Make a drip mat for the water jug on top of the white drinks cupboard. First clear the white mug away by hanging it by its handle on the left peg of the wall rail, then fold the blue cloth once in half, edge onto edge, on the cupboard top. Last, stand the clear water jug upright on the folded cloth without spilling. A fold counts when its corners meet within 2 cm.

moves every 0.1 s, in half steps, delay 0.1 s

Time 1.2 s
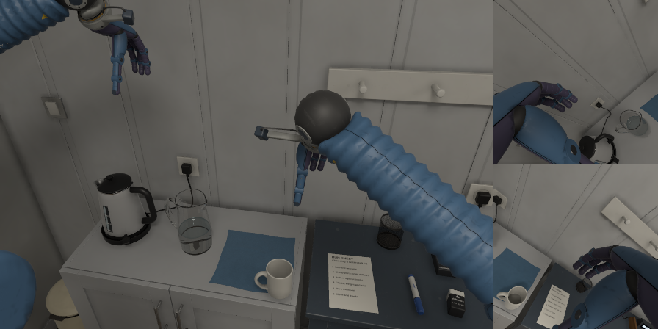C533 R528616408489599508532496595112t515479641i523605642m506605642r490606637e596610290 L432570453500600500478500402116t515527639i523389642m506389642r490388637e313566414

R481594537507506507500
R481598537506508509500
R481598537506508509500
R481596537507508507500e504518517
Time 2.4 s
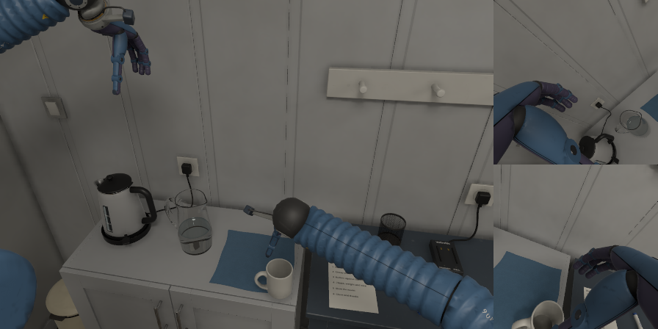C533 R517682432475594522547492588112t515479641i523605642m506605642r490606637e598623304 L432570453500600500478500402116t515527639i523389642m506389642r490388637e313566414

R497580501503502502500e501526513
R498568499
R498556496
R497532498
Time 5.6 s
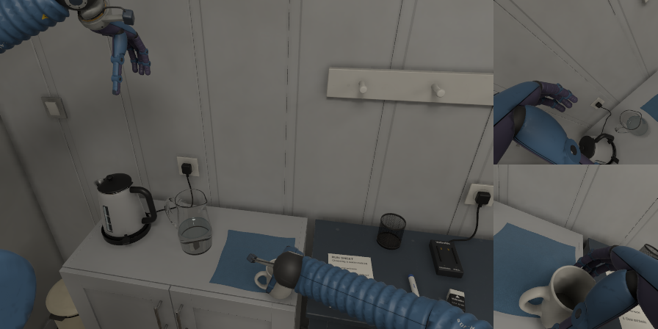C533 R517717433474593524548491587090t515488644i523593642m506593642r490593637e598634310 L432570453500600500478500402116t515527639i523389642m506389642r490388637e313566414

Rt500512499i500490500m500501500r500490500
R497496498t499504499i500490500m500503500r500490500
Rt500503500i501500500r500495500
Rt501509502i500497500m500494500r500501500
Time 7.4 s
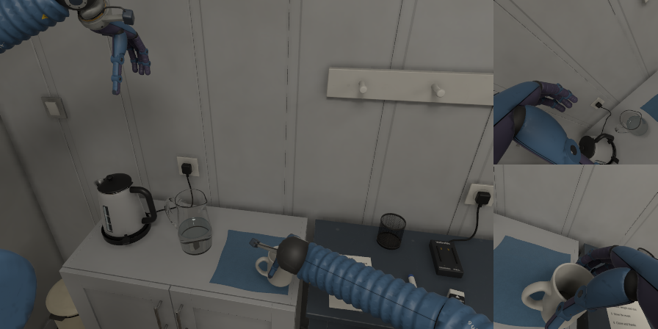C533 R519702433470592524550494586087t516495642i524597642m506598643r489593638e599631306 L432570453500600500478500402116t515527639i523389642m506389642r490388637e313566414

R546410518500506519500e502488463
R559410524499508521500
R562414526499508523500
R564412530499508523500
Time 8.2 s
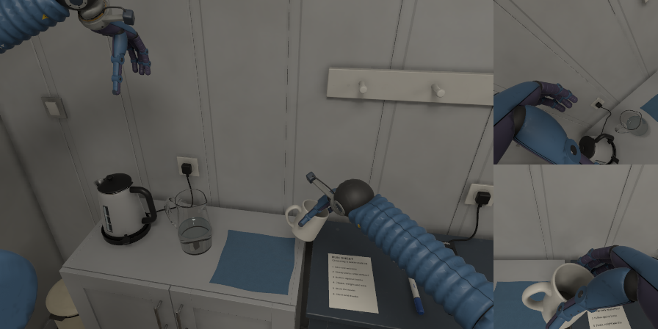C533 R542667444444578528559513580087t515496642i524597642m506598643r490594638e599628294 L432570453500600500478500402116t515527639i523389642m506389642r490388637e313566414

R564412527499510523500e497482512
R565416528499510523500
R565416528499510523500
R564416527498508525500
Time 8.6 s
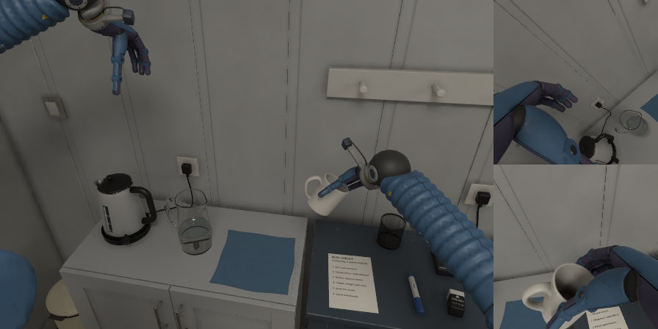C533 R556649451433568530560525576087t515496642i524597643m506598643r490594637e599625295 L432570453500600500478500402116t515527639i523389642m506389642r490388637e313566414

R562414526500508526500
R562414526501510524500
R562416526499510523500e493474533
R562416526499510523500t500525501m501479497
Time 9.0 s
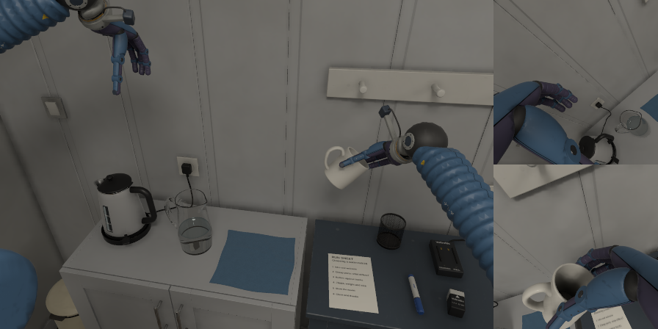C533 R569632457424555534559537572087t515496642i524597643m506598643r490594637e598622300 L432570453499600500478500402116t515527639i523389642m506389642r490388637e313566414

R559416526499508523500
R554422530500508522500
R544428535500508519500
R532438539499506516500
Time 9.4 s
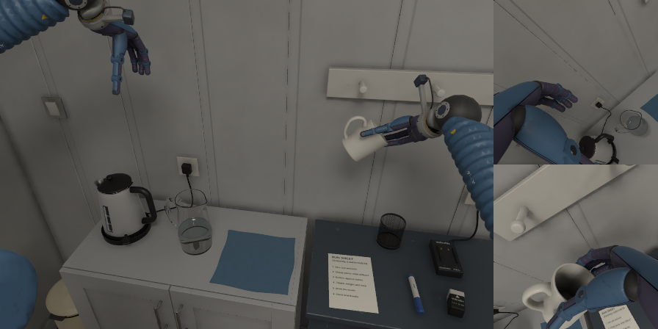C533 R582615464418542538556547568087t515496642i524597643m506599643r490594637e596617307 L432570453500600500478500402116t515527639i523389642m506389642r490388637e313566414

R521446542500506514500
R512454541501504510500e481474555
R506462535500504507500
R504472524501502506500
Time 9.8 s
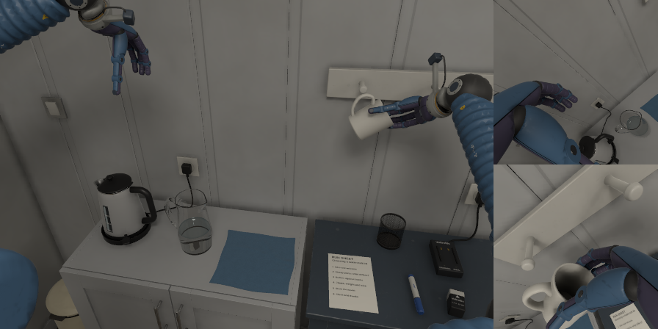C533 R587604474416535541554553566087t515496642i524597643m506599643r490594637e592610320 L432570453499600500478500402116t515527639i523389642m506389642r490388637e313566414

R501482513501502506500
R500488504
hold
R497494498
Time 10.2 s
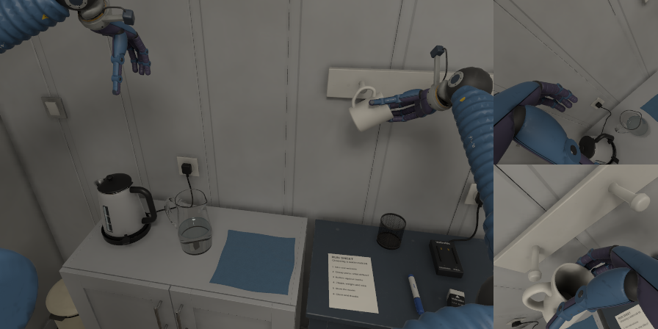C533 R587602476415532542553554566087t515496642i524597643m506599643r490594637e591610323 L432570453499600500478500402116t515527639i523389642m506389642r490388637e313566414

Rt501525501i497470497
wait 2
R495494497
R496492495
R496492495
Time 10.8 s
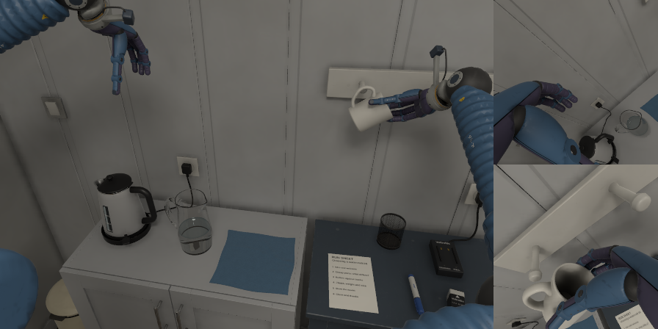C533 R587602476415532542553554566087t516496642i523597643m506599643r490594637e591610323 L432570453500600500478500402116t515527639i523389642m506389642r490388637e313566414

hold
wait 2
R496494502502502501500
R496494509503504502500
R498494518504504500500
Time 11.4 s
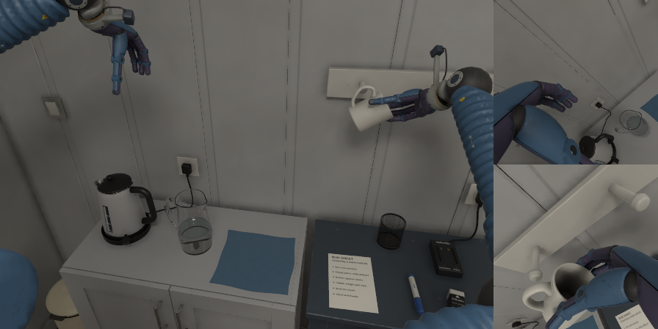C533 R587602476415532542553554565087t516496642i523597643m506599643r490594637e592610322 L432570453500600500478500402116t515527639i523389642m506389642r490388637e313566414

R500494526504504500500t499526501
R500496529
R503498528502502501500
R503496525
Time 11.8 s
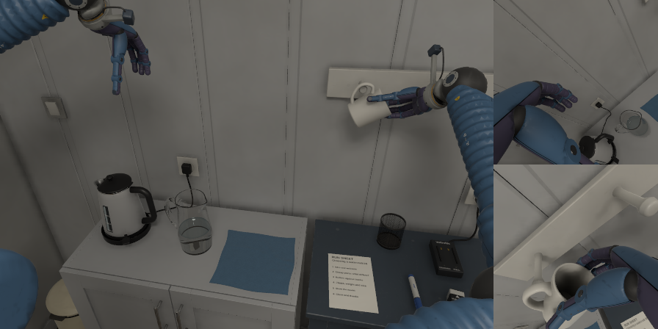C533 R588602482416531545554553565087t516496642i523597643m506599643r490594637e590610326 L432570453500600500478500402116t515527639i523389642m506389642r490388637e313566414

R503498525
R501498524
R499500521
R495502516
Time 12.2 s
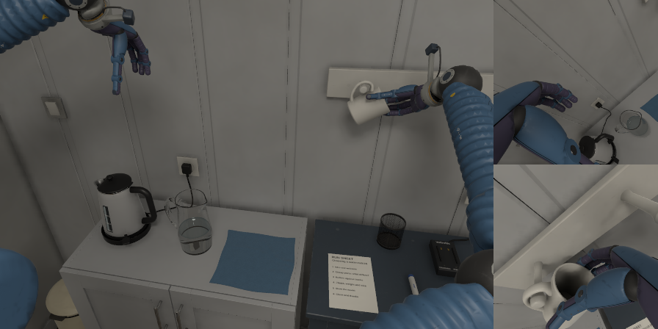C533 R589603488416530545554552565087t515497642i523597643m506599643r490594637e588610333 L432570453499600500478500402116t515527639i523389642m506389642r490388637e313566414

R491506511
R491506506
R493502500
R494498498
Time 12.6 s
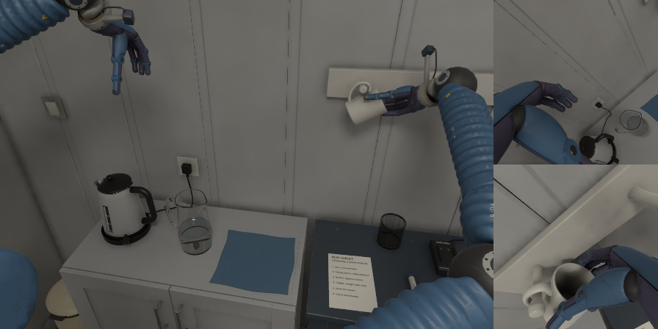C533 R588605491416530546555552565087t515497642i523597643m506599643r490594637e587610335 L432570453500600500478500402116t515527639i523389642m506389642r490388637e313566414

hold
hold
hold
R497496498t499512505i499485500m501489499r500497500
Rt500503502i499500500m500500501r500501500
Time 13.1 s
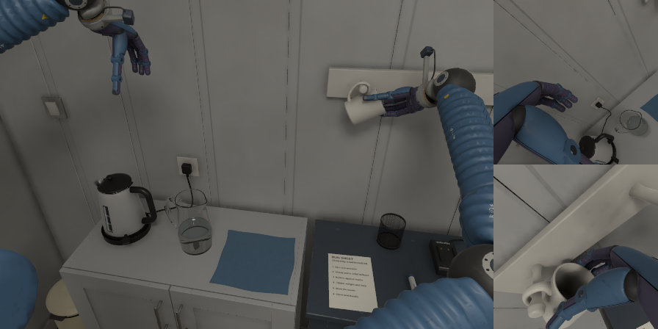C533 R588605491416530546555552565087t516496642i523597643m506599643r490594637e587610335 L432570453500600500478500402116t515527639i523389642m506389642r490388637e313566414

Rt500500499i500501500m500501500
Ri500502500m500502500r500502500
Rt501500499i500501500r500501500
Rt500499500m500501500r500501500
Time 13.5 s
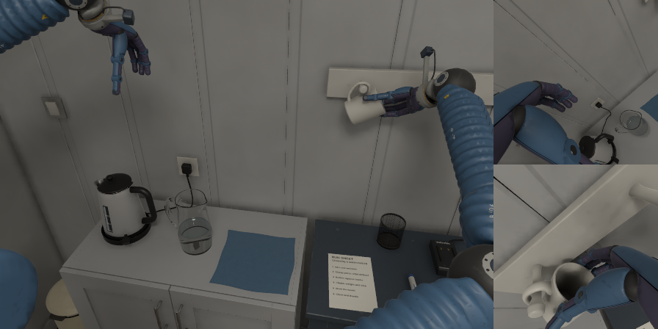C533 R588605491416530546555552565090t515496645i523600643m506601643r489596637e587610335 L432570453500600500478500402116t515527639i523389642m506389642r490388637e313566414

Rt500495496i500504500m500504500r500504500
Rt500489499i500508500m500509500r500508500
Rt500484499i500509500r500509500
Rt500488498
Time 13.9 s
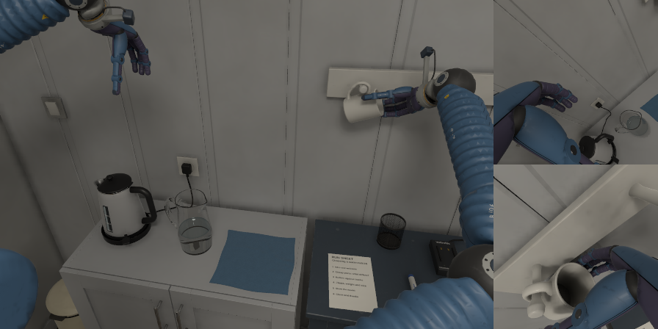C533 R588605491416530546555552565106t515487643i523607643m506608643r489603638e587610335 L432570453500600500478500402116t515527639i523389642m506389642r490388637e313566414

Rm500501499r500502500
Ri500499499m500500499
Ri500498500m500499500
Ri500498500m500498500
Ri500498500m500497500
Ri500497500m500497500
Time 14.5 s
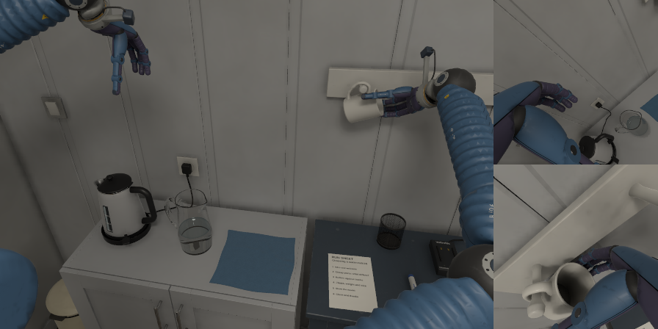C533 R588605491416530546555552565114t515478641i523606642m506606642r489606638e587610335 L432570453500600500478500402116t515527639i523389642m506389642r490388637e313566414

Rm500497500
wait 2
R505490496t500504501i500497500m500497500r500497500 L500506500t500497501i500504500m500503500r500503500
R516482494t500507501i500494500m500494500r500493500 L504516500t500494502i500507500m500507500r500507500
R532472487t500509501i500491500m500491500r500491500e490488515 L512532503t500492502i500509500m500510500r500510500
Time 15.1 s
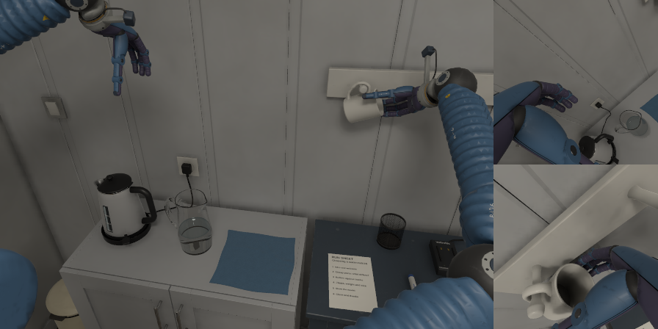C533 R590604491416530546554552565106t515482642i523602642m506603642r489603638e587610336 L432572453500600500478500402115t515523640i523393642m506393642r490392637e313567415

R545464482t499507502i500490500m500501500r500490500 L518546505501500503500t500491501i500510500m500510500r500510500
R549454468t500509500i500490500r500490500 L523562508t500492503i500510500m500510500r500510500
R548454452t500507499i500490500r500490500 L528572508501500503500t500492501i500510500m500510500r500510500
R538456434501500498500i500490500r500490500 L532576509501500503500t500490500i500510500m500510500r500510500
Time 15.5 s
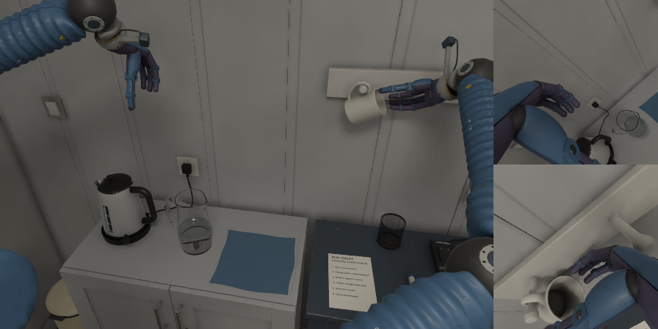C533 R599598486416530546554553565090t515492643i523590642m506603642r489591638e586608336 L437583455498600500479499402094t515514643i523405642m506405642r490404637e315569417

R532462421500500496500t500504500i500489500r500490500 L532576509500498504500t500495498i500510500m500510500r500510500e531522525
R515482422500496493500t500505501i500489500r500489500 L535576508t499496499i500510500m500511500r500510500e533522523
R491504432499492487500t500507498i500490500r500489500 L534576510501500503500t499494500i500510500m500511500r500510500e530526524
R460530455498488482500t500507499i500495500r500495500 L530580512501500503500t500491498i500511500m500511500r500511500
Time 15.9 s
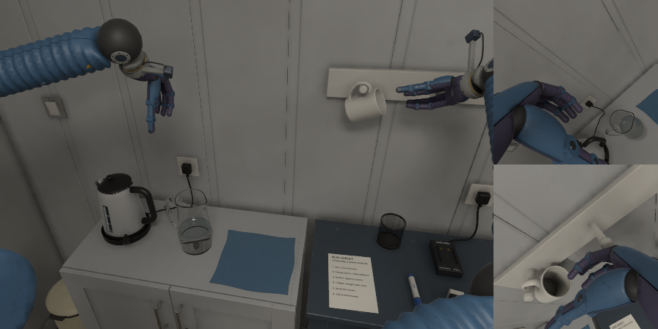C533 R603593472417533545555551566079t515496643i523576642m506604642r489577638e590607325 L444599457495600500479499402075t514509644i523419642m506419642r490418637e320574422

R441544474498484477500t500506501i500497500r500497500 L527578513501500503500t501492500i500505500m500505500r500505500
R428562487499482473500t500507501 L527578513499500502500t500494501i500505500m500504500r500505500
R427572491499482473500t500509501e508514484 L528576511499500502500t500493501
R427574491499482473500t500502500i500498499m500498500r500509500 L532576509501498503500t500490501m500502500
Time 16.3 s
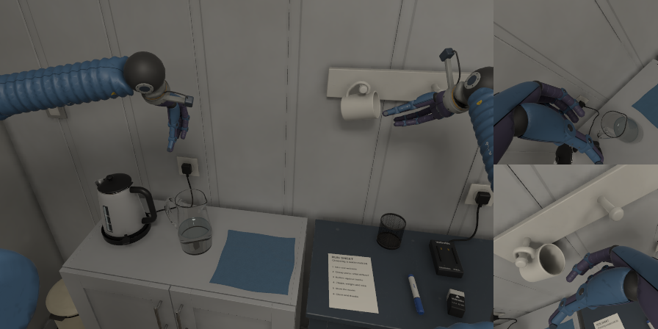C533 R591606466419547535556542572068t515505644i523571642m506604642r489572638e593611316 L451617461493600499479498402055t515497643i523428642m506428642r490427637e325580427

R430574490499482473500t500511502i499493498m500493500r500508500 L533574507501500503500t500497501i500503500m500502500
R430574490500482471500t500502500i500501500m500497500r500497500 L532576509501500503500t500489502i499507499m500504499
R426574493498480470500t500502500i500503501m500496500r500495500 L531576511501500503500t500498500i500499500m501500500
R424574492497482472500m501495500r500495500 L530576512501498503500t500495500i500501499m500500499e547528519
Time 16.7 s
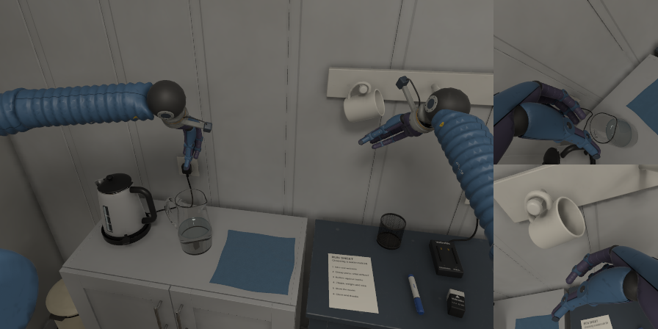C533 R576626464428566523553530579058t515512644i523570642m505599642r489574638e595615312 L459635463490599499480497402039t515486645i522433642m506431642r490428637e334588432

R423574493499482473500m501491500r500498500 L531576511501498503500t500502499i501496500m500498500
R424574492499482473500m500490500e499502509 L531576511501500503500
R426576493499482473500m500490500e498500511 L532578509501500503500m500499501
R426574493500482471500m500490500 L532576509501500503500
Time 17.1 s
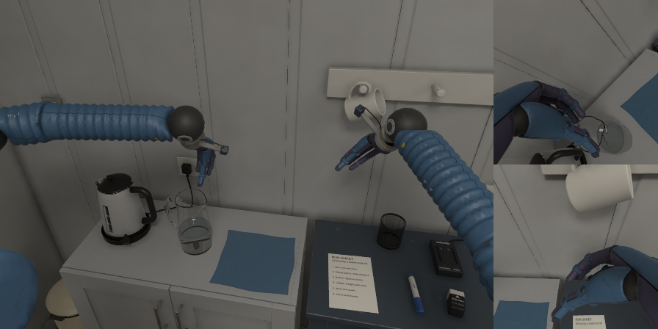C533 R563641462439578515548522585053t515512644i523571642m506588642r490572638e595616312 L466650466488599499481497402043t515487644i523429642m506429642r490428637e341592435

R424574492500482471500m500489500 L531576511501500503500
R426576490497482472500m500489500 L530576512501500503500
R424576492497482472500t500505501i500497500m500500499e492496531 L528576508501500503500
R424576492499480473500t500517501i499491498m500500499e491494532 L522574507
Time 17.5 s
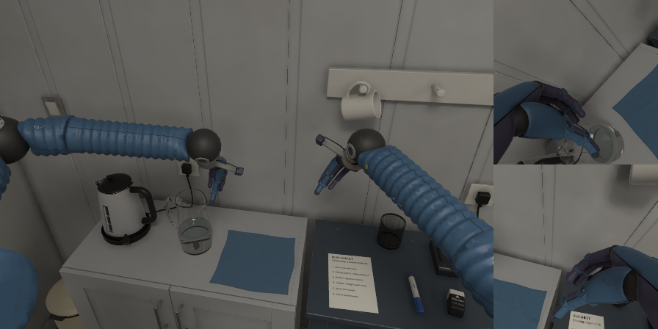C533 R549659460455589507540514590046t515512644i523571642m506574642r490572638e595616315 L473667468485599499481496402044t515488644i523429642m506429642r490428637e350600438

R424576492499482473500t500499499i500501500m500497500 L513572506500500500500
R429578492499484473500t500493499m500496501 L503572502
R435578494499484476500i501505501m500496501 L497570501500500500500
R451580495499486480500e490508541 L493570500
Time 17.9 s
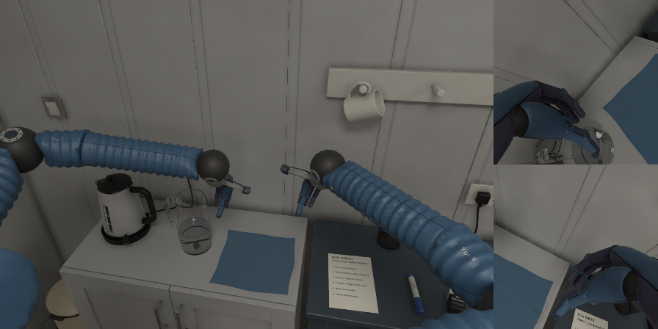C533 R534676459473596501530508595043t515514644i523571642m506573642r490572638e593615322 L475684470484599499481496402044t515488644i523429642m506429642r490428637e355608440

R464582496499490483500e491508537 L494568498
R478582498500492486500e493516533 L494568498
R485586497499492490500e494524532 L492570497
R489584498500494493500e494526532 L493568500
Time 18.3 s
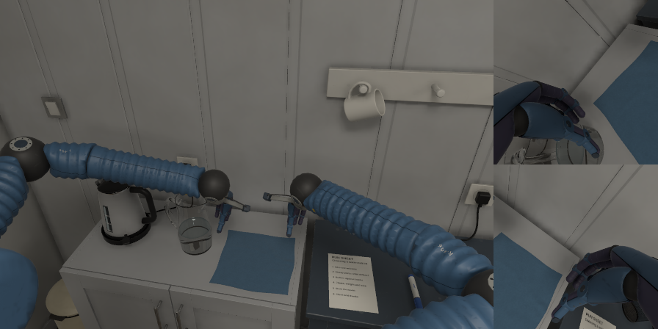C533 R529697458485599498523505597044t515512644i523571642m506571642r490572638e591618330 L474701470484599499481496402044t515488644i523429642m506429642r490428637e356618443

R491584499500496493500e494528532 L491568499
R493572500500496493500e494522527 L493560500
R492562497500496493500e494520524 L494550498
R494542498 L494534498
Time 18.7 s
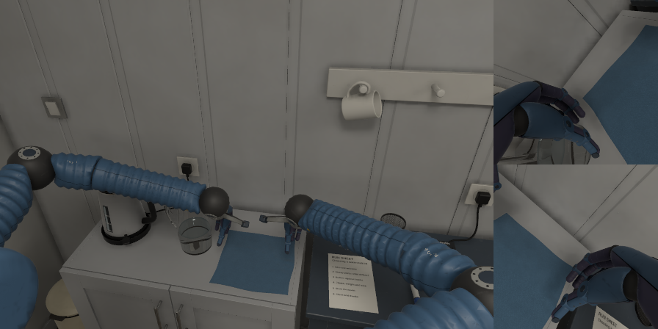C533 R528712458490599497520505598044t515512644i523571642m506571642r490572638e590621334 L473713470484599499481496402044t515488644i523429642m506429642r490428637e357623444

R496524500500498496500 L496518500
R497508498 L497506498
R497502498
hold
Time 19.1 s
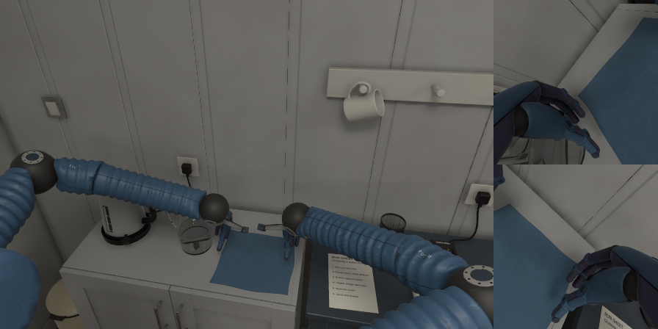C533 R527717458492600498519504598044t515512644i523571642m506571642r490572638e589623337 L473718470484599499481496402044t515488644i523429642m506429642r490428637e357627444

R498496499
hold
L498496499
L498494499
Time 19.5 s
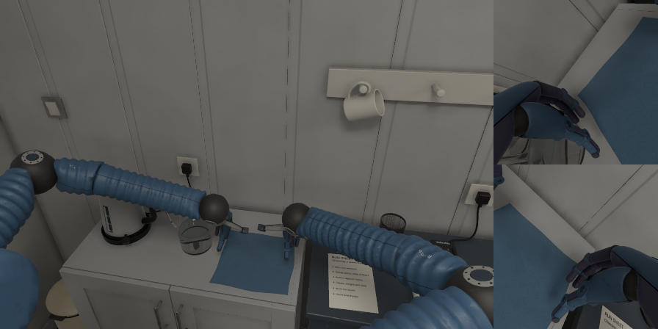C533 R527718459492600498519504598044t515512644i523571642m506571642r489572638e589624337 L473718470484599499481496402044t515488644i523429642m506429642r490428637e357627444

R498496499 L497492498
hold
hold
hold
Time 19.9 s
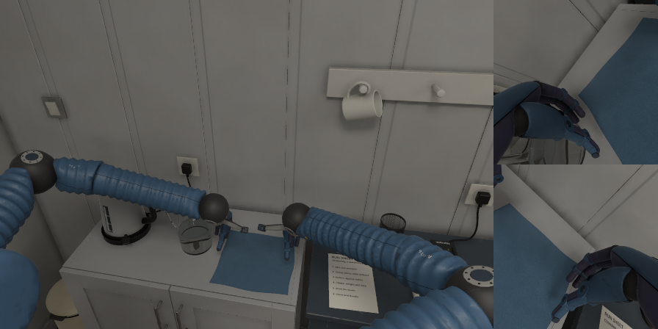C533 R528718459492600498519504598044t515512644i523571642m506571642r490572638e589624337 L473717470484599499481496402044t515488644i523429642m506429642r490428637e356627444

hold
hold
hold
hold
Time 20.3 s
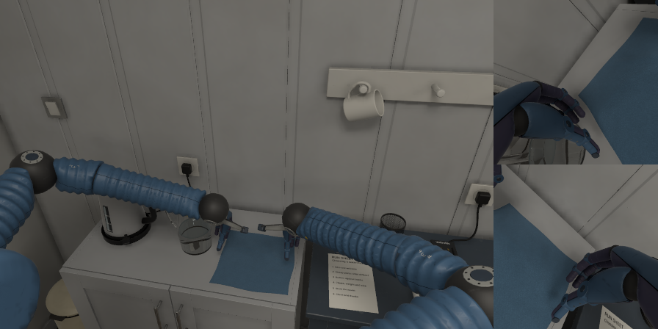C533 R528718459492600498519504598044t515512644i523571642m506571642r490572638e589624337 L473717470484599499481496402044t515488644i523429642m506429642r490428637e356627444

hold
hold
hold
hold
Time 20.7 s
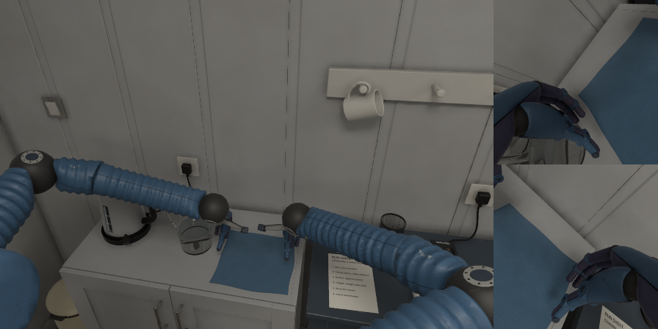C533 R528718459492600498519504598044t515512644i523571642m506571642r489572638e589624337 L473717470484599499481496402044t515488644i523429642m506429642r490428637e356627444

R498504499 L498504499
R498514499 L500514500
R500528500 L503530499
R501538498499500502500 L504540498
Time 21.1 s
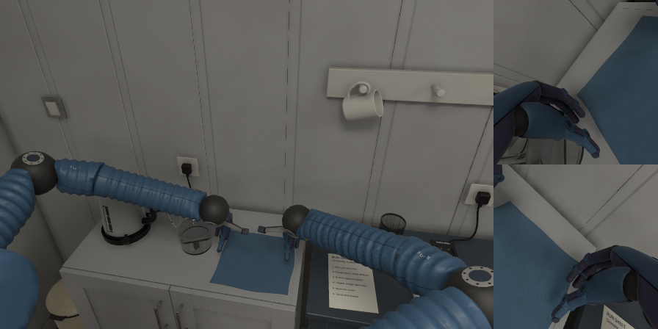C533 R528721459492600498519504598044t515512644i523571642m506571642r490572638e589625338 L473721470484599499481496402044t515488644i523429642m506429642r490428637e358629444

R499542497 L504544498500498500500
R499536497 L500538500
R498526499 L498528499
R498518499e497510512 L497518498
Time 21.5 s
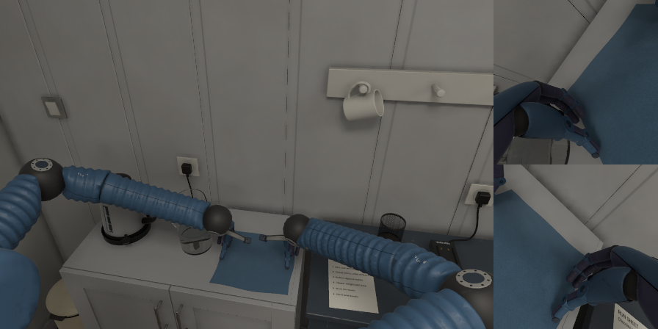C533 R528729459491600497519505598044t515512644i523571642m506571642r489572638e589628339 L474729470484599499482496402044t515488644i523429642m506429642r490428637e360633444

R498510499e496504509 L498510499
R497504498e495502511 L498504499
R498508496500500500500e497510508
Re500506504 Li500500501
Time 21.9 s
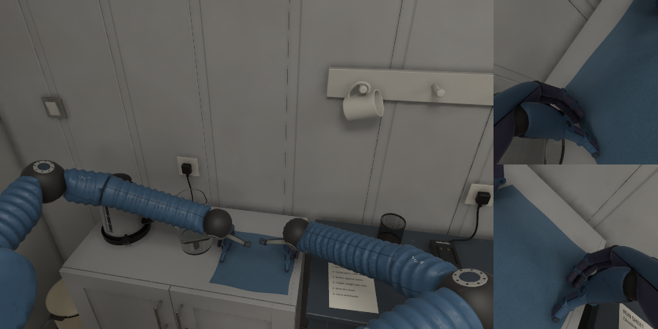C533 R528732459491600497519504598044t515512644i523571642m506570641r489572638e589629340 L474731470484599499482496402044t515488644i523429641m506429642r490428637e360635444

L498500499i500500501
hold
hold
Rm500502502 Li500499501
Rt500503500i500497500m500498501r500496500 Lt500496500i500503501m500504500r500503500
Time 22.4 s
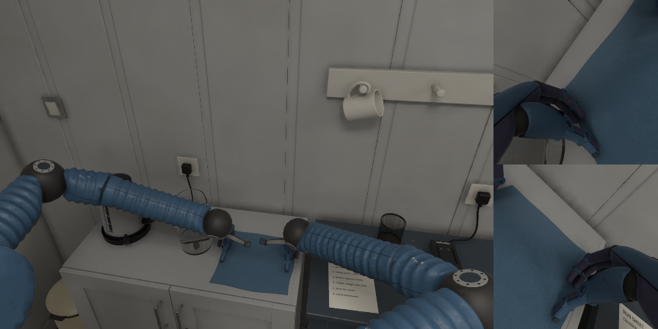C533 R528732459491600498519504598044t515512644i523571642m506570641r490572638e589630340 L474731470484599499482496402043t515488644i523430642m506429642r490428637e360634444

Rt500505500i500495500m500496501r500495500 Lt500495500i500504500m500505500r500505500
Ri500495500m500496501r500495500 Lt500495500i500505500m500505500r500505500
Rt500505500i500495500m500496501r500495500 Lt500495500i500504500m500505500r500505500
Rt500505500i500495500m500496501r500495500 Lt500495500i500504501m500505500r500505500
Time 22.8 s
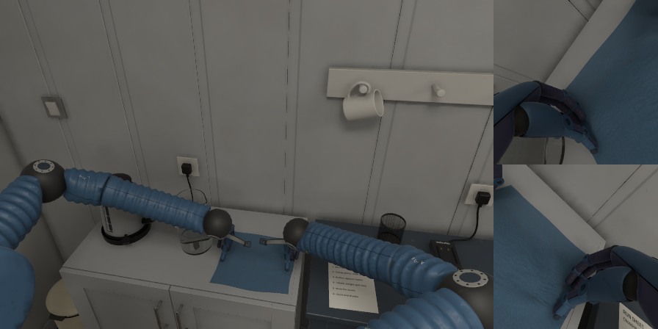C533 R528732459491600497519504598033t515517644i523565642m506564642r490565638e589630340 L474731470484599499482496402031t515481644i523435642m506435642r490434637e360634444

Rt500505500i500495500m500496501r500495500 Lt500495500i500503501m500505500r500505500
Rt500505500i500495500m500496500r500495500 Lt500495500i500504501m500505500r500505500
Rt500505500i500495500m500496500r500495500 Lt500495500i500504500m500505500r500505500
Rt500505500i500495500m500496501r500495500 Lt500495500i500504500m500505500r500505500
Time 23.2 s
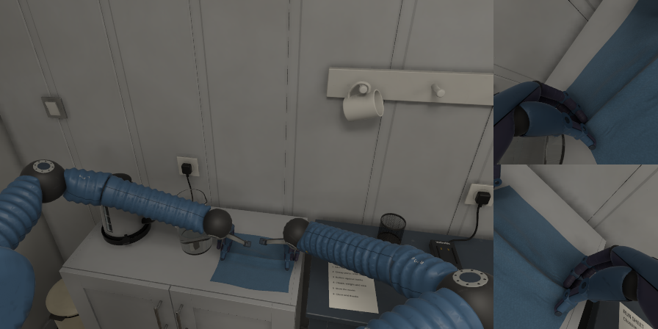C533 R528732459491600497519505598023t515521644i523559642m506559642r490559638e589630340 L474731470484599499482496402020t515476644i523440642m506441642r490440637e360634444

Rt500505500i500495500m500496501r500495500 Lt500495500i501504500m500505500r500505500
Rt500505500i500495500m500495500r500495500 Lt500495500i501504501m500505500r500505500
Rt500505500i500495500m500495500r500495500 Li500504501m500505500r500505500
Rt500505500i500495500m500495500r500495500 Lt500496500i500504501m500505500r500505500
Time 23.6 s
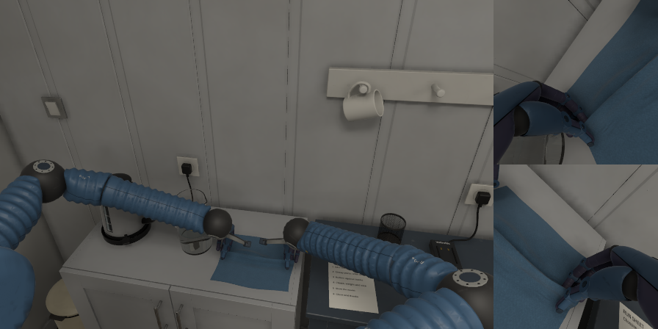C533 R528732459491600497519505598012t515525644i523551642m506552642r490552638e589629340 L474731470484599499482496402008t515471644i523447642m506449642r490448638e360634444

Rt500505500i500494500m500495500r500494500 Lt500496499i500505500m500506499r500505500
Rt500505500i500494500m500495500r500494500 Li500505500m500506499r500505500
Rt500505500i500494500m500495500r500494500 Lt500495499i500504500m500505500r500505500
Ri500495499m500495500 Lt500499500i500504500m500505500r500505500
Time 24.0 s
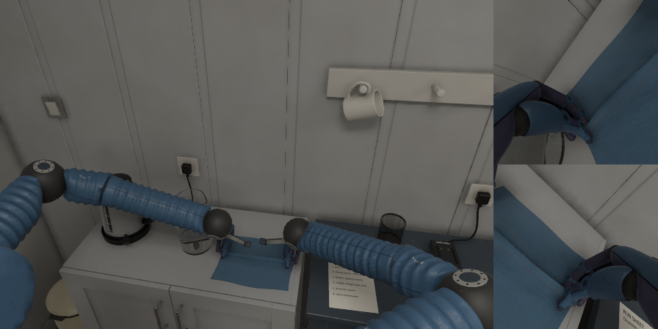C533 R528732459491600497519505598003t515527644i524545643m506546642r490545638e589629340 L474732470484599499482496402000t515468644i523453642m506454642r490454638e360634444

Rt500501500i499498499m500498500 Li500501500m500501499
Rt500513499i497493496m500497498 Lt501486499i498505497m500504497
Rt501526498i496488494m499494497 Lt502473497i497511495m499507496
Rt502535495i495483491m499492495 Lt503465494i496515492m499510494
hold
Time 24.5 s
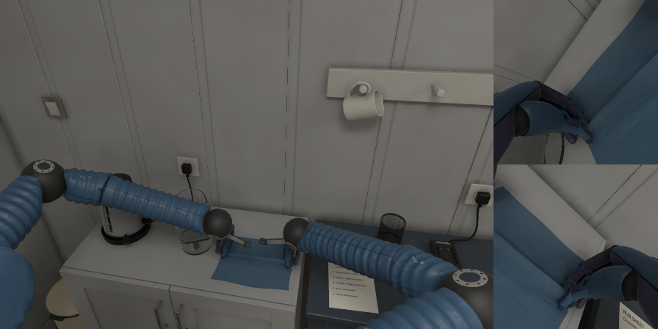C533 R528732459491600497519505598000t515530644i524543643m506544642r490542638e589629340 L474732470484599499482496402000t514467644i523454642m506454643r490458638e360634444

Rt503533495
Ri497481490 Li497516492
hold
hold
